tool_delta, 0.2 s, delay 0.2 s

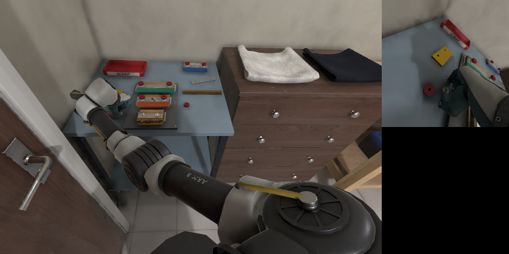R -284 552 574, 0 100 0, -4 0 100, 7, tips 18 31 107, 18 61 108, 6 45 63, -10 43 56, -22 41 51. Base. Head -39 44. Camera 556, 3 73 68, 100 -4 0

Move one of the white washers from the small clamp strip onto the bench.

R500500507500500500507t500495500i499505500m500500501r500500500l500500500 B500500500 E501500
